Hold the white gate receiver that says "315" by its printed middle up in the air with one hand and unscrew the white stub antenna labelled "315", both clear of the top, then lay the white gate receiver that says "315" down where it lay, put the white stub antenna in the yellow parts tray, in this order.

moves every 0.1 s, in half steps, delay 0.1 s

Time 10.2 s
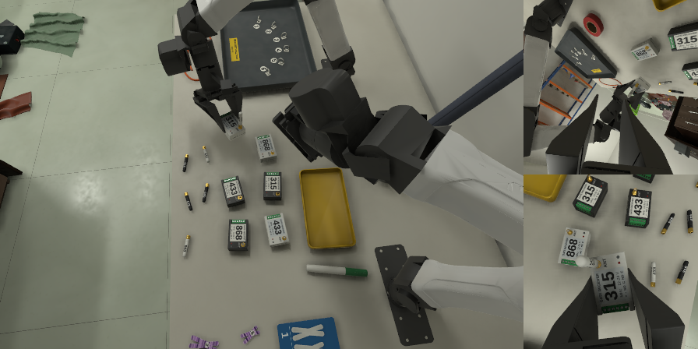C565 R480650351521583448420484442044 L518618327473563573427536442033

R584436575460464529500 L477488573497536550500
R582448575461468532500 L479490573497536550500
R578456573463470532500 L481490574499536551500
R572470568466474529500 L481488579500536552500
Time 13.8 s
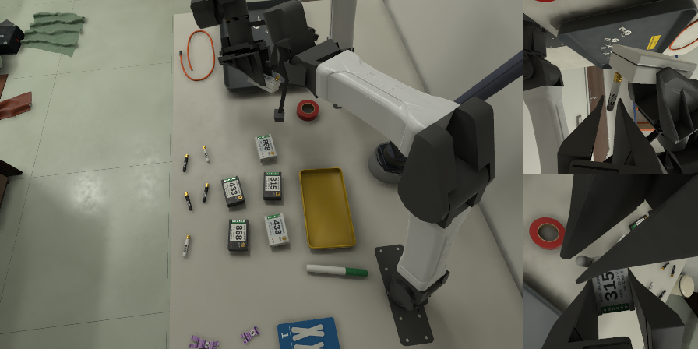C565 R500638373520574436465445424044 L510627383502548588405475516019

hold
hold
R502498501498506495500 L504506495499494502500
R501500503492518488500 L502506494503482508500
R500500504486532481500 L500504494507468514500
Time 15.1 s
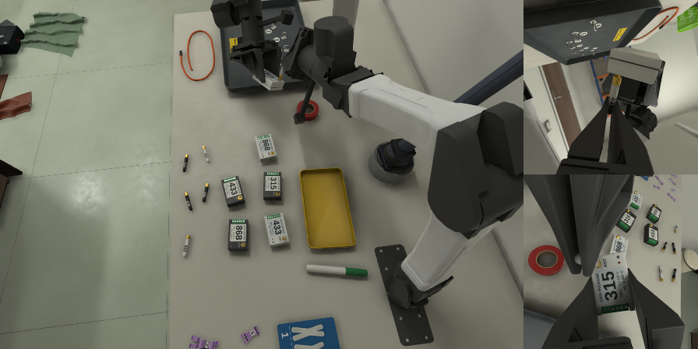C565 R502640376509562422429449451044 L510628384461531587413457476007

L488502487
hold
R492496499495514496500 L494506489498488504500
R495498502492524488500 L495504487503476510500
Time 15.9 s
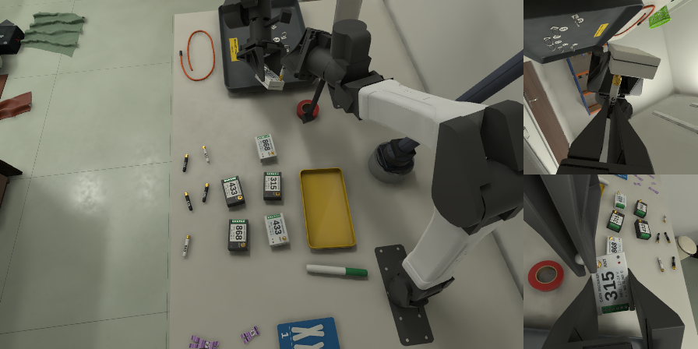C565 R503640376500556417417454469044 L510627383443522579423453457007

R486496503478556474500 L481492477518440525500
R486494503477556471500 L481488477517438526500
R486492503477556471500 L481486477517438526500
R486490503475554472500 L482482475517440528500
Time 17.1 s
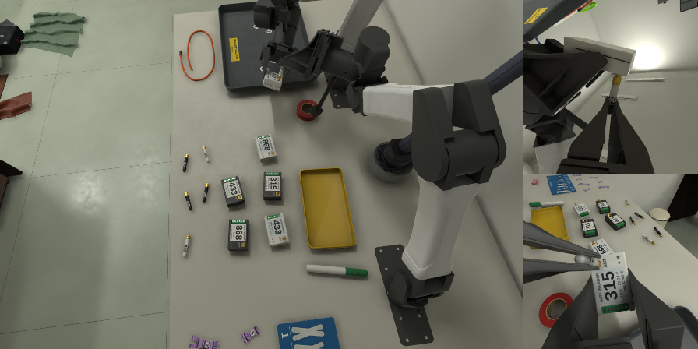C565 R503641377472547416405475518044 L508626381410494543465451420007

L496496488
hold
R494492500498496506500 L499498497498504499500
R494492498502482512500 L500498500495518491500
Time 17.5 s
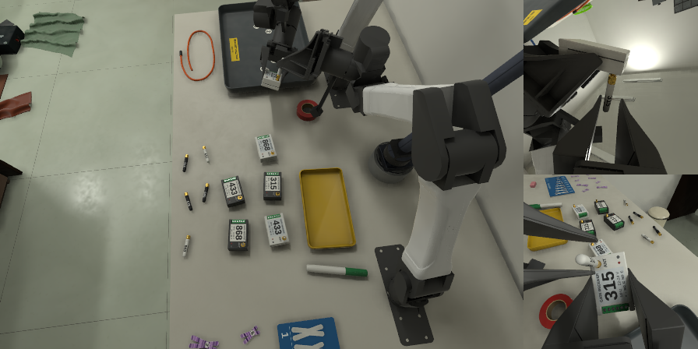C565 R503641377472547416405477520044 L508626380409494541467450420025

R493490497507468520500 L504498502491532485500
R493490495512458524500 L506500507489546480500
R500492494515452528500 L510512513484552476500
R505496493519450527500 L513520516481556473500
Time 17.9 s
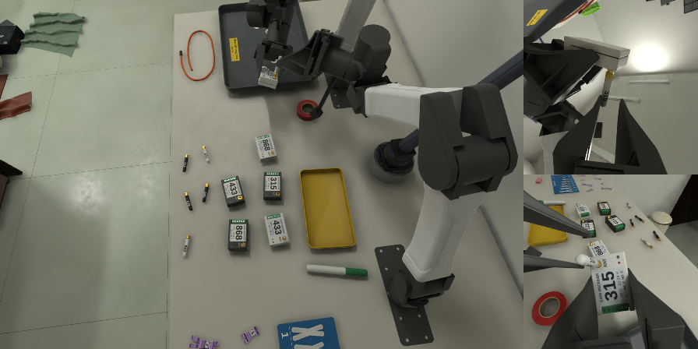C565 R500640377477546414405471510044 L507624379412498548459450423025

R509498493519450527500 L518526520479558472500
R513500495519450527500 L520528519477560471500
R513500495520450525500 L523530518475560470500
R513500495520448525500 L525532517475562470500
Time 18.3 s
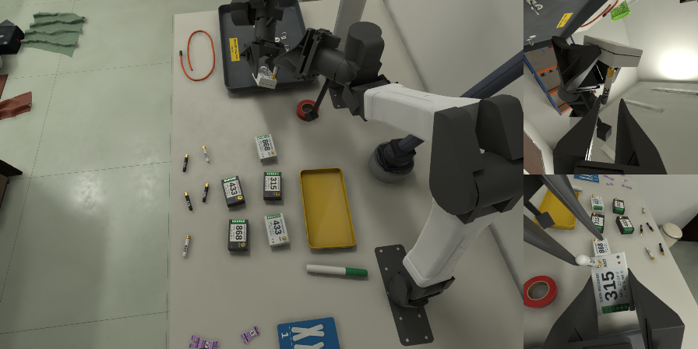C565 R499639376490551415410458486044 L506623379426509566439451438025

R514498493520448525500 L525530517473562470500
R514498493518448525500 L528528516473562470500
R515498495519448523500 L531528515473562470500
R514498497519450523500 L532528511473562470500
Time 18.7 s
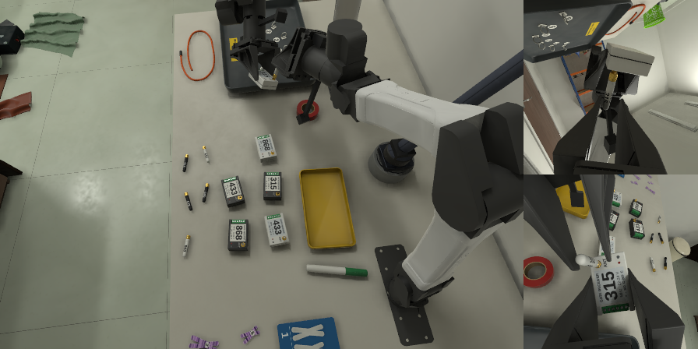C565 R499638375502559419423449461044 L506624381445523580421454459025

R513498499521450524500 L534530507473562470500
R515498500521450524500 L534530505473562470500
R515500500521450524500 L533536503471562471500
R515502500519450523500 L533536498471562471500
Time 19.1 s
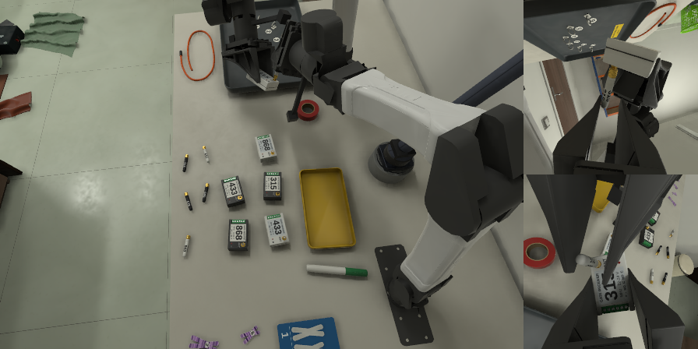C565 R499637373512566426442444441044 L506624383469534589409461483025

R514502502517456518500 L535534495474554474500
R513502505513470512500 L533530492479540478500
L531526489
R510502506
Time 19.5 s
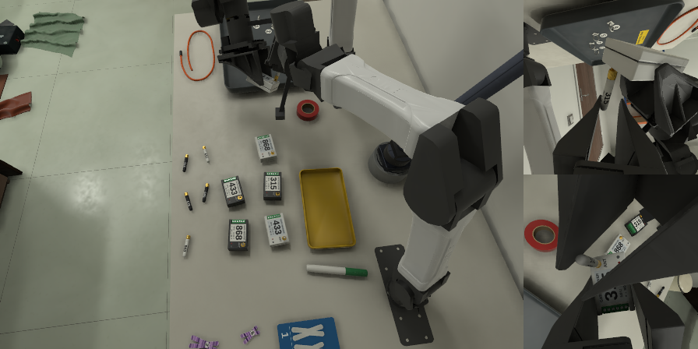C565 R500637373518573435462444426044 L507626385494544589405470508025

L519518490492510493475
hold
hold
hold
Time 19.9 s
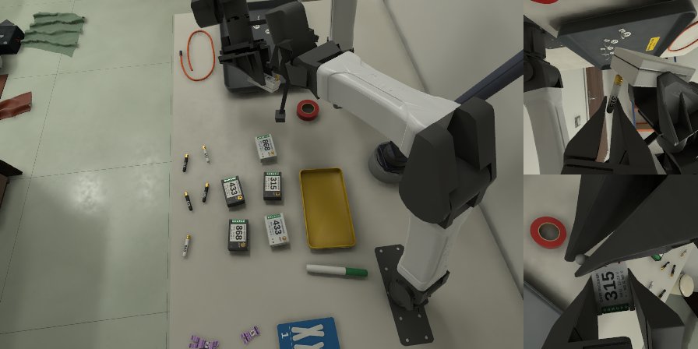C565 R500638373520575437465445424044 L509628384500548588405474515008

R501500503497506497500 L505508498500494500500
R500500504494518489500 L504508495504482506500
R500500504488530482500 L502506494510468513500
R498500504484540476500 L497502492513454516500
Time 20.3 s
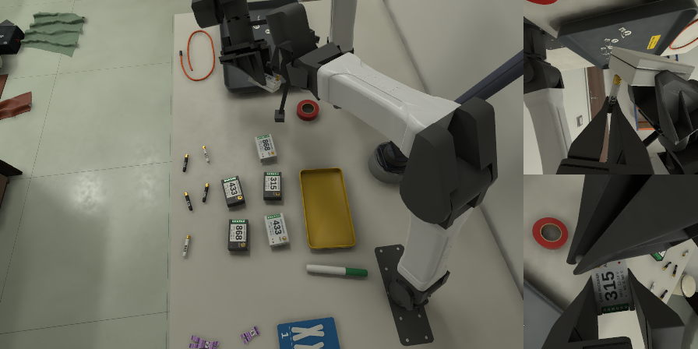C565 R501638374520575437463446425044 L510628384500547588405472515007

R497500503482546475500 L494502489515448517500
R494500504481548477500 L490502487515444517500
R490498503481550477500 L486500486514444519500
R488498502481552477500 L485498485514442519500
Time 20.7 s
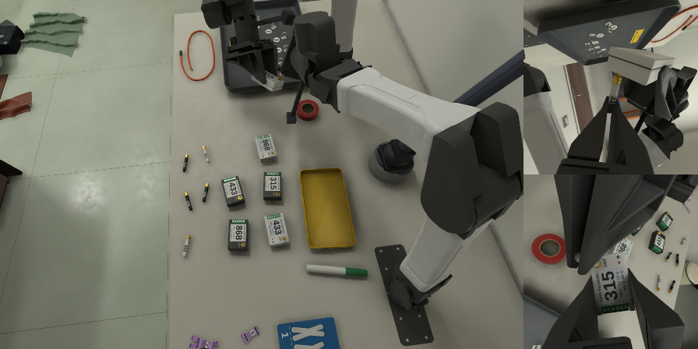C565 R502639375516567428443447438044 L511627384479538590407463494007

R487498501481552477500 L483498482514442519500
R487498501482552475500 L482496482516442519500
R485496500480554475500 L482492482515440521500
R484498502480554475500 L482490482515440521500
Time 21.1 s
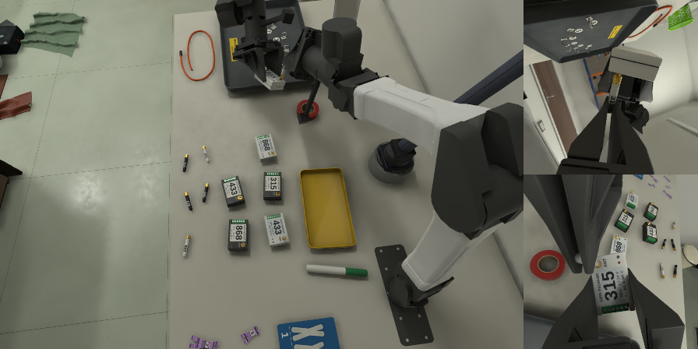C565 R503640376507560421425451456044 L511627384455527585416456469007

R484500502480554475500 L481488484517440522500
R483500504480554475500 L479486483516440524500
R483498504480554475500 L481482484518440525500
R483498504480554475500 L483480484518440525500
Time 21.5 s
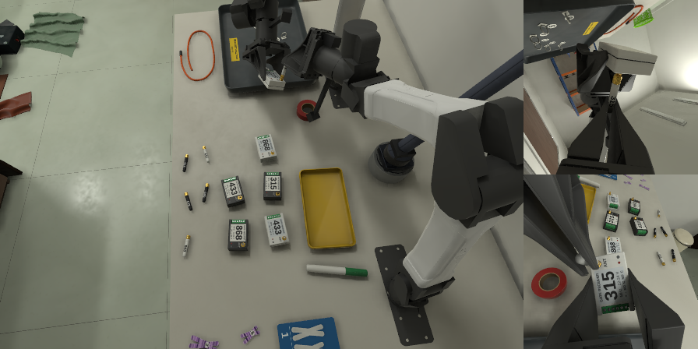C565 R504640377494554416411459480044 L510627383433517572430452447007

R486498503478554474500 L483476484517440526500
R486498503478554474500 L485474485517440526500
R486498503481546477500 L486474486516450524500
L490476487512464518500
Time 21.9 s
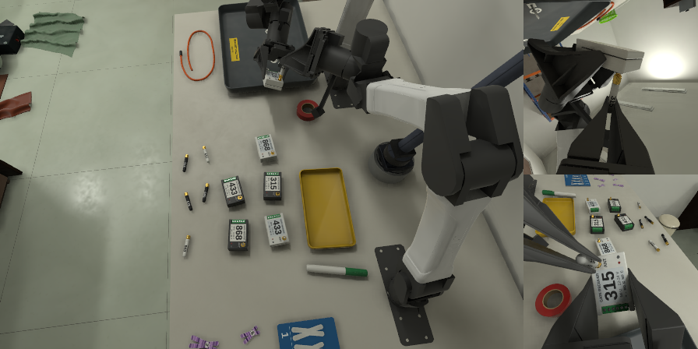C565 R504641377480548415405470506044 L509626382415504553452450428007

hold
hold
R492500503
hold
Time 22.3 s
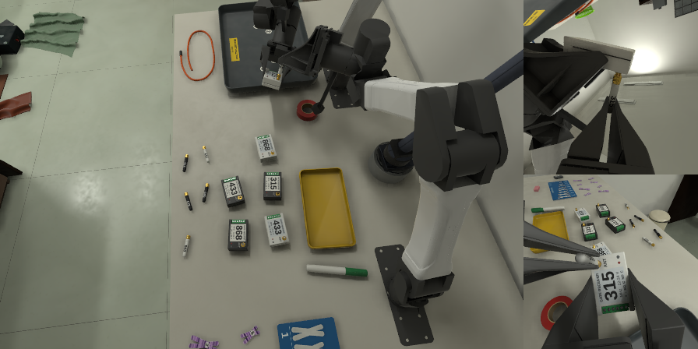C565 R503640377472545415405477519044 L508625381409497541466451420007

hold
L500488496503496503518
hold
hold
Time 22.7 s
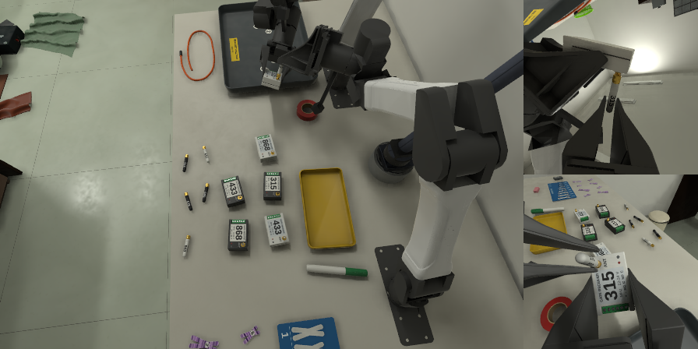C565 R503640377472544415405477520044 L508624381408496540467450420024

hold
R496502500503494503500 L500494500501506498500
R494500498507482509500 L500498500497520492500
R494498498512470518500 L504502502491534485500
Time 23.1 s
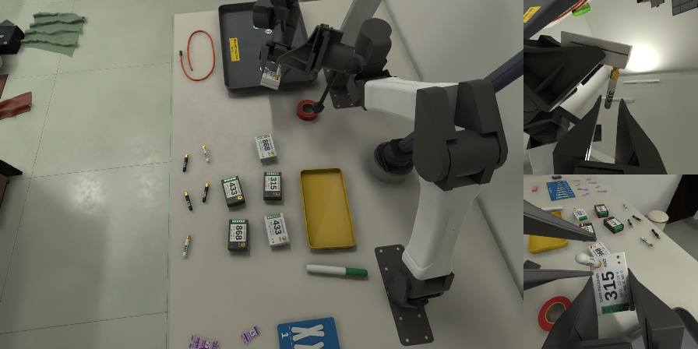C565 R502640377472545415405477519044 L507624381408496540467451419025

R497496497516460524500 L508508507489546480500
R502496494517454526500 L510518513484552476500
R505498493519450527500 L515526517480556475500
R509498493517448526500 L519528516478560474500
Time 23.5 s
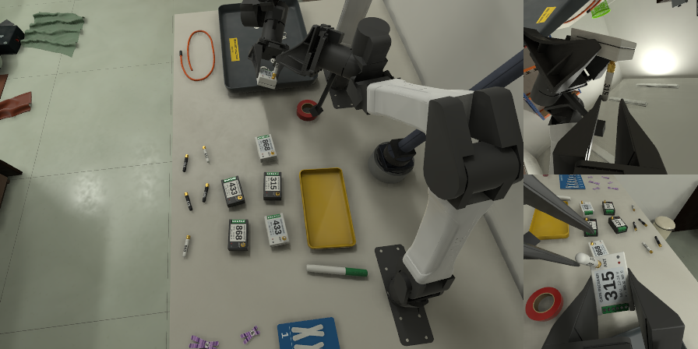C565 R499639377481548414406466501044 L506622380416503554452451427025

R511498494517448526500 L522532515477560471500
R513498495517448526500 L522534515477562471500
R515496495518448525500 L524536514477562471500
R515496495518448525500 L526536515475562470500
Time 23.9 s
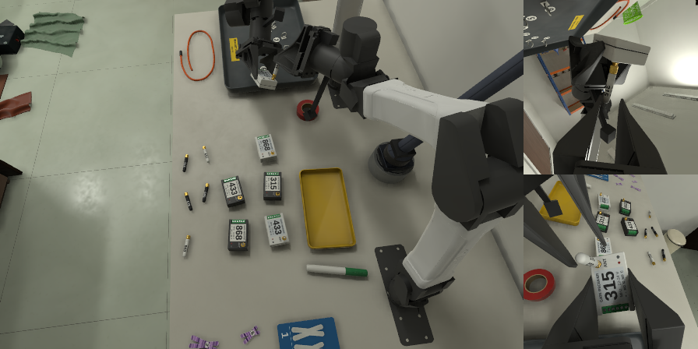C565 R499639376495553416414454476044 L506623381432515572431452445025

R517498496518448525500 L526532515475562470500
R517498496519450523500 L529528514475562470500
R517498496519450523500 L532528511475562470500
R514498497519450523500 L534528507475562472500
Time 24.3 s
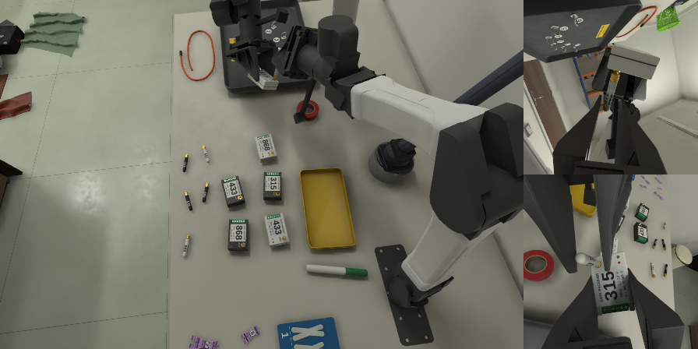C565 R499638374507560421430446453044 L506625382454528584416457468025

R513500499519450523500 L534532505473562472500
R513500499519450523500 L533536503471562471500
R513500499519450523500 L533536498471562471500
R513500501518456520500 L533534494475554472500
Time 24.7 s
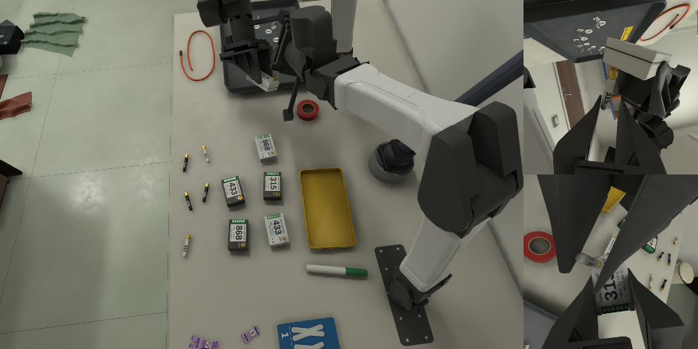C565 R499637373516568429450443435044 L506625384478538590407464493025

L534532490479542478500
L531528489
hold
L518516492492510493475
